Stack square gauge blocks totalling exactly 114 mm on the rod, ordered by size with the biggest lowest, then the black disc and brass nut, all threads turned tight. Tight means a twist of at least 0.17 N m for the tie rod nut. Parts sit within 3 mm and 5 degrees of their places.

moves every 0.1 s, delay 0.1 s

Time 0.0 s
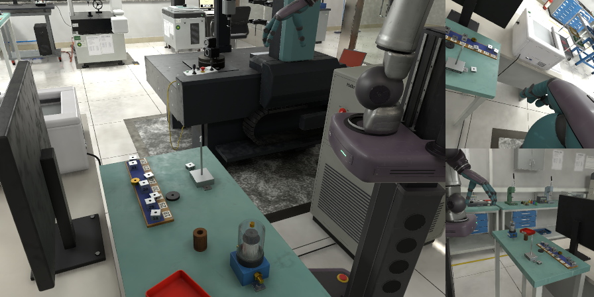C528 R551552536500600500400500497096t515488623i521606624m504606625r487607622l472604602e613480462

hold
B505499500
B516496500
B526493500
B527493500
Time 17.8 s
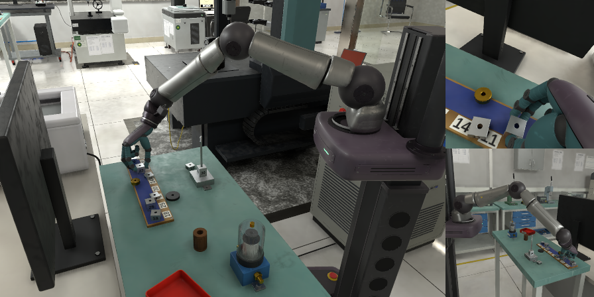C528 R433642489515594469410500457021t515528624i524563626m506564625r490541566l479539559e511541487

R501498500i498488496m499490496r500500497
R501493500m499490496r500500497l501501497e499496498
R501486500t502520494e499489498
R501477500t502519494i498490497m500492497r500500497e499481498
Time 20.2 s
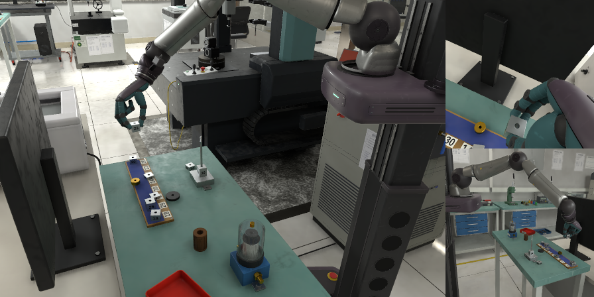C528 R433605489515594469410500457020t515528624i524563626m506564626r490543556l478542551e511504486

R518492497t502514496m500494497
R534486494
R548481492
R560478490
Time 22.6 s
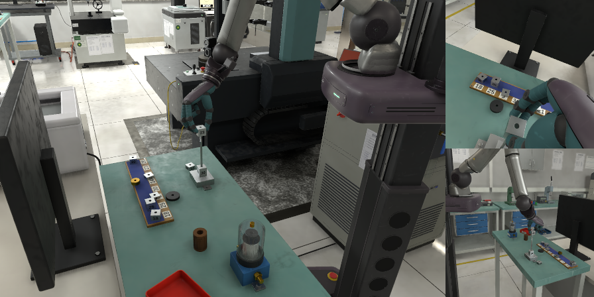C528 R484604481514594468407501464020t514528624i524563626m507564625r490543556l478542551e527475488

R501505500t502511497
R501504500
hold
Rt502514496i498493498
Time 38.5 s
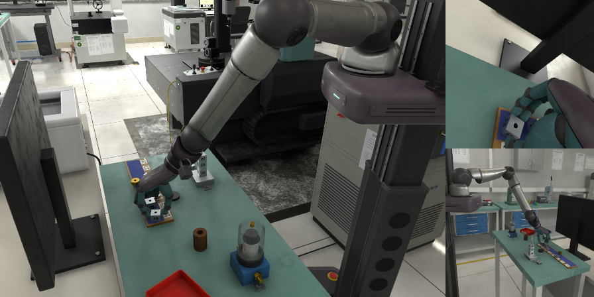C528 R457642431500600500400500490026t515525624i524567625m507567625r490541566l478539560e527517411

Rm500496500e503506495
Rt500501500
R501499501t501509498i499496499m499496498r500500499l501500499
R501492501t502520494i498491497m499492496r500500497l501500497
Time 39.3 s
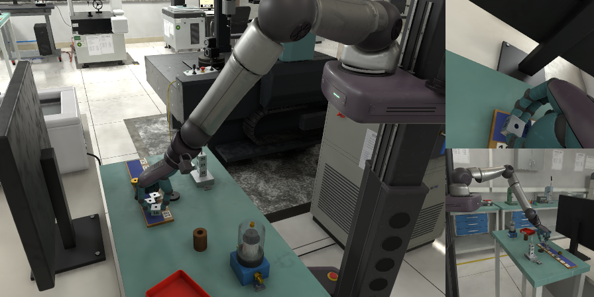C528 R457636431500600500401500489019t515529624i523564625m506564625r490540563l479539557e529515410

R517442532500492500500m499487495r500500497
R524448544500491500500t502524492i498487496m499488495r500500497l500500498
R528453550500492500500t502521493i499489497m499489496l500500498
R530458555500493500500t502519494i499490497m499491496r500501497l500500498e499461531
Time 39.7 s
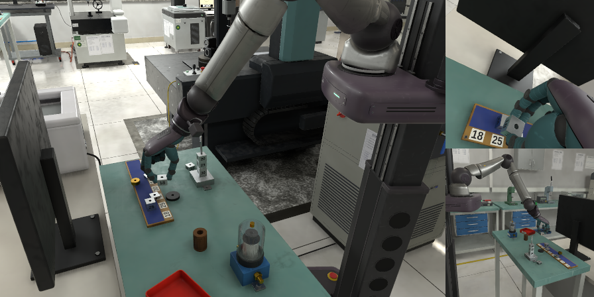C528 R462618441500600500402500481019t515529624i523563625m507563625r490540560l479540554e530498415

R532461556500493500500t501518495i499491497l500501498e497461538
R532464558499493499500t501516495m499492497r500501498
R533467559499493499500i499492497r500501498
R532472559500492499500t501515496i499493498m500493498l500501499
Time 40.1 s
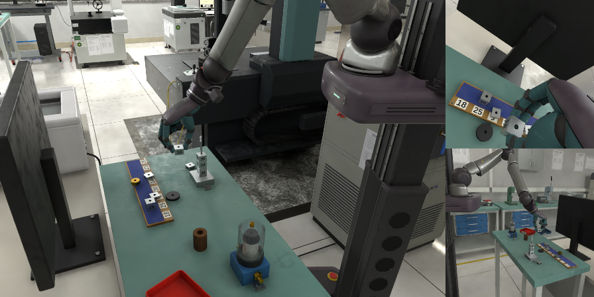C528 R472605460499600500404500473020t515528624i524563625m506563625r490541557l479541551e530486426

R531479556500491500500t501516495i499492498m500493497r499501499
R524491544500491500500t502518495i499491498m500491497r499501499
R517502530499492500500
R509506516500494500500i498491497r500501500
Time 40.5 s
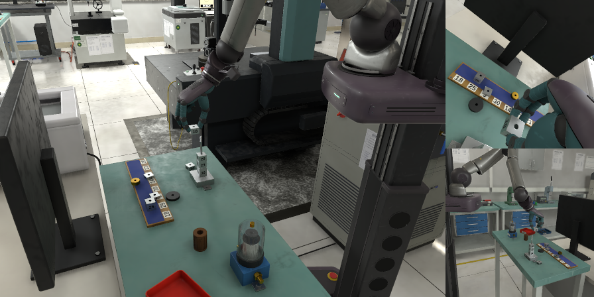C528 R480599477499600500407500464020t515528624i524563626m507564625r490542556l478542551e527480437

Rt501517495m499492496
Rt501515496i498492498m499492497
Rm499493497
Rt501516495m500493497
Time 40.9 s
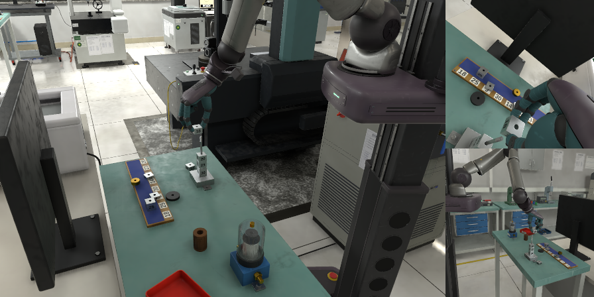C528 R482601479500600500408500460020t515528624i523564626m506563625r490543556l478542551e524482440

Ri499492497
R503500502499500500500t501515496
R508501503
R511504504499499500500t501516495
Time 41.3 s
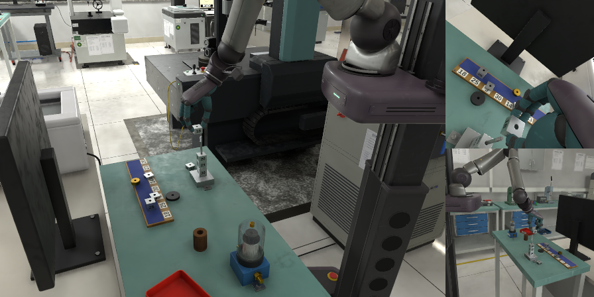C528 R482601479500600500408500460020t515528624i523563625m506564625r490543556l478542551e524482440

R510508504499499500500t502518495i499491498m499492497
R507510504t502519494i499491497
R503509503m500491496
R501507502m500491497
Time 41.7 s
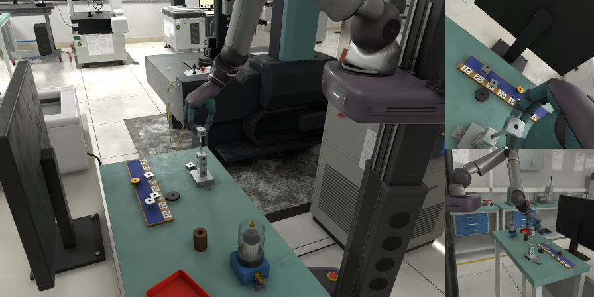C528 R485604480500600499409499459020t515528624i523563625m506563625r490543556l478542551e522484442

R501506501
R501505500
hold
hold
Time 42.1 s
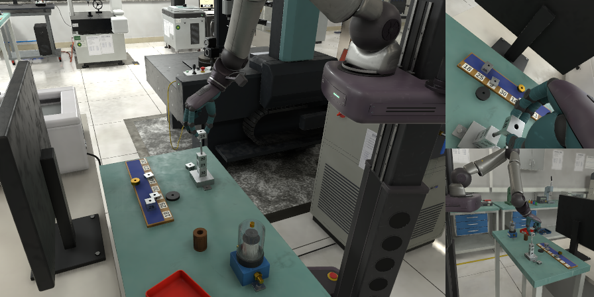C528 R485606480500600499409499459020t515529624i523564625m506564626r490543556l478542551e521486442

hold
R501499501
hold
R501500501t501518494
R503504500501500504500
R504509499502500506500
R504512500
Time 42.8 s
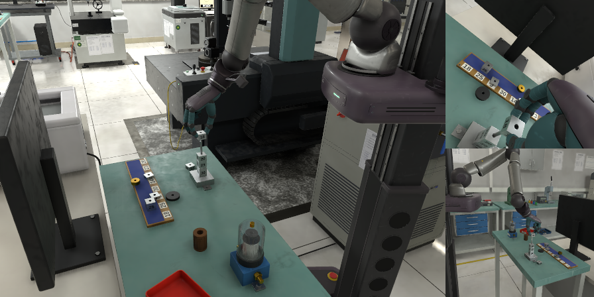C528 R485607480498600499409498459020t515529624i523563625m506564626r490543556l478542551e520487442

R502511500501500502500
R501507501500500500500
hold
hold
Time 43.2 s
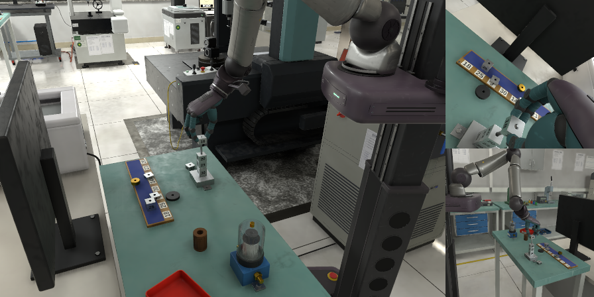C528 R485610480495600501409496459020t515529624i523564625m506564626r490543556l478542551e519490442

R502500501
hold
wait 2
R500502501499500497500
R499507502498500495500
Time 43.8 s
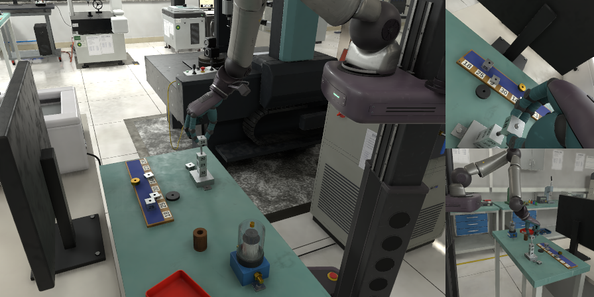C528 R485611480495600500409496459020t515529624i523564625m506564626r490543556l478542551e518491442

R499516502
R500523502t502518495m499490495
R501523501
R501519501t501514497i499493498m500492497
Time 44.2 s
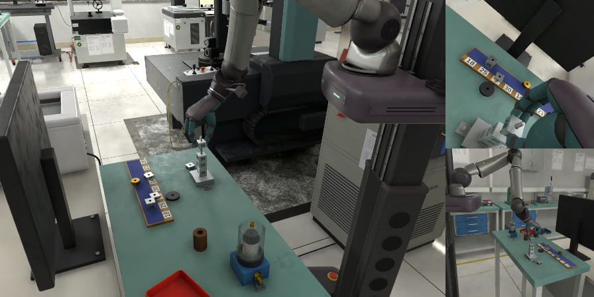C528 R485615480500600499409499459020t515529624i523564625m506564626r490543556l478542551e516494444

R501512501t500505499i500498500m500498500
R501507501t500499500i500501500m500502501
Rt500497499i500503500m500504500
Rt500495500i500505500m500505500
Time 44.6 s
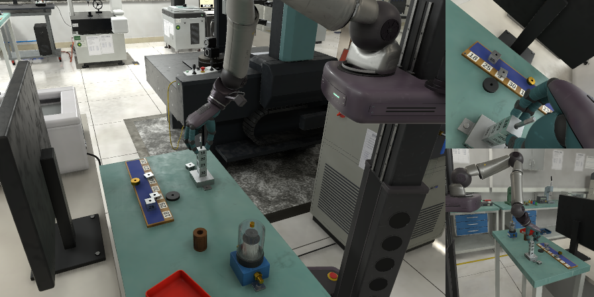C528 R485620480500600499409499459022t515528624i524565626m506564626r490543556l478542551e514498444

Rt500494500i500506500m500507500r500498504l500499504
Rt500497501m500504500r500499503l500499503
Rt500499500i500502500r500498507l501498506
Rr500500504l500499503
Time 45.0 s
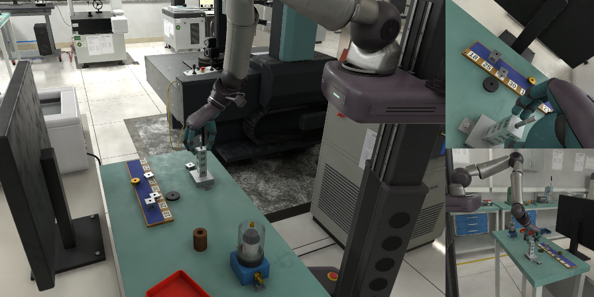C528 R485620480500600499409499459034t515522624i524571625m506571626r490542559l478541553e514499444

Rr500500504
Rr500500502l500500502
R501500500r500500502
Rr500500502
Rr500500502l501500502
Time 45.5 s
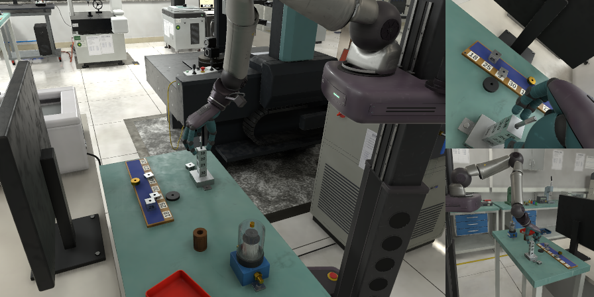C528 R484620480500600499409499459033t515523624i524571626m506571626r490541564l478540558e514499444

R501499500r500499501
Rr500499501
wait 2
R498496507
R495493515
R488490530500497500500
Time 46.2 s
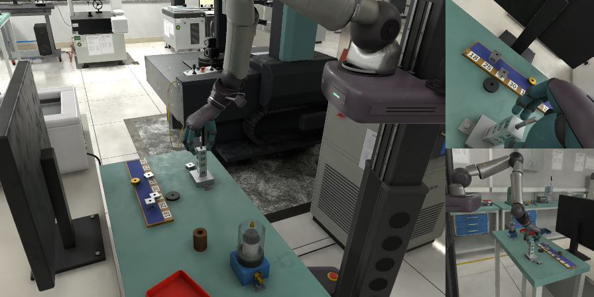C528 R484620480500600499409499459033t515523624i524571626m506571626r490540566l479540559e514498444

R482491541500494500500e491509527
R479509544501489500500
R479531538501486500500
R484551526501486500500
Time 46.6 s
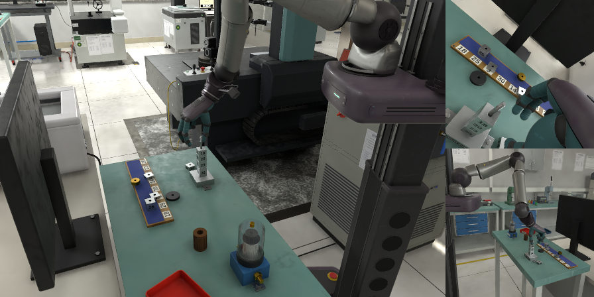C528 R479618491500600499411499454033t515523624i524571626m506571626r490540566l479540559e512500452

R490558516500488500500
R496551508500491500500
R499538503500494501500e495536512
R500522501
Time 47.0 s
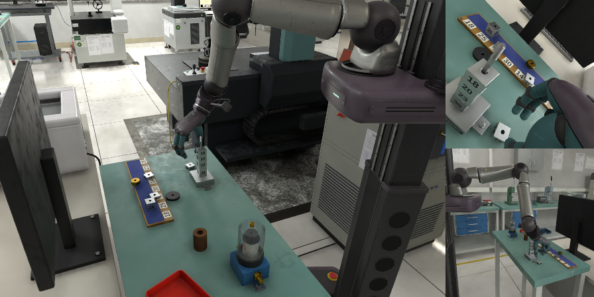C528 R474635498501600500419500441033t515523624i524571626m506571626r490540566l479540559e506517462

R501510500
hold
hold
hold
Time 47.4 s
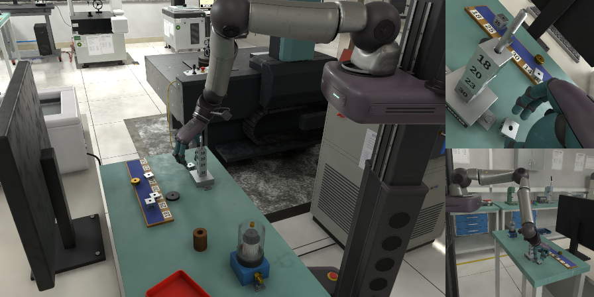C528 R474641498500600500421500439033t515523624i524571626m506571626r490540566l479540559e506523463

R501503500
R501507500
R501510500
R501511500t500504501i500495500m500494500
R501509500
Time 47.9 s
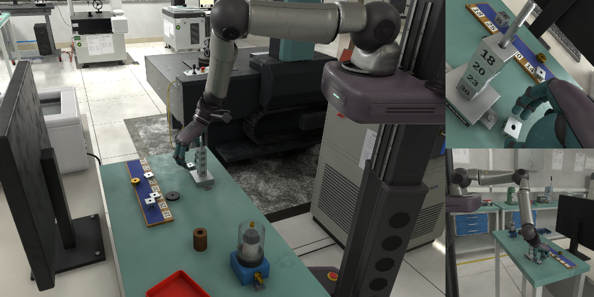C528 R474643498500600500421500439033t515523624i524571626m506571626r490540566l479540559e506524464

R501506500t500505500i500494500m500494500
Rt500506500i500495500m500495500
Rt500508498i500496499m500496498r500500499
R501500501t501518494i499492497m500492496r500500497l500500498
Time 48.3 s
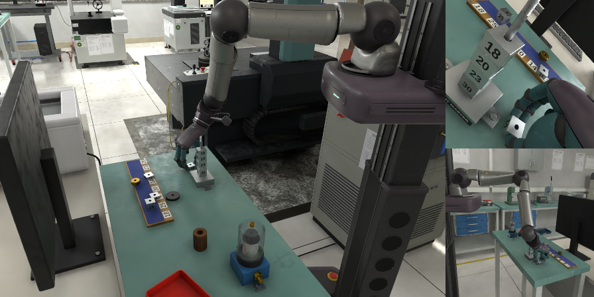C528 R474645498500600500421500439023t515527625i524565626m506565626r490540566l479540559e506526464

R501499501t503526490i498488496m499488494
R501492500t502523492i498489496m499489495r500500497l501500497
R501482500500501500500t503524491i498488496m499488495r500500497
R501464499500502500500t503525491i499487496m500487495l501501498e503471487
